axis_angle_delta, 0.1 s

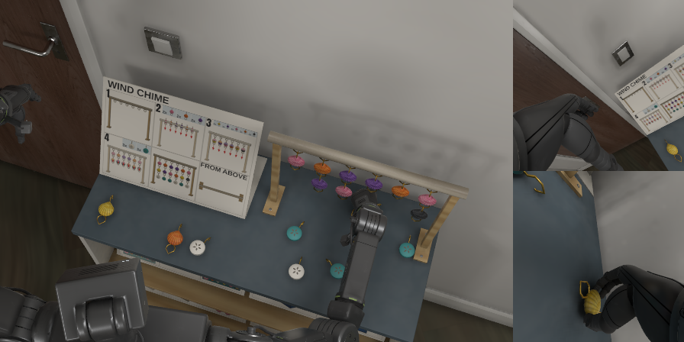R 589 -444 777, 21 -37 -91, 87 49 0, 33, tips 12 17 104, 20 64 105, 5 61 104, -8 34 52, -17 33 47. L 478 309 1237, 0 0 -100, -100 0 0, 81, tips 13 10 103, 18 -89 104, 3 -90 105, -11 -90 102, -24 -88 86. Base. Camera -169 -264 2455, 44 7 -90, 15 -99 0

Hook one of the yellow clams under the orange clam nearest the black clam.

right position: -0.1 -0.2 1.7; rotation: -0.52 -0.74 0.42 4.2; gripper: 1.8; thumb: 0.1 1.4 -0.3; index: -0.1 -1.0 -0.2; middle: 0.0 -0.6 -0.2; ring: -0.1 0.0 -0.1; little: 0.1 0.0 -0.1
left position: 0.0 0.0 0.0
base: 0.0 0.0 0.0
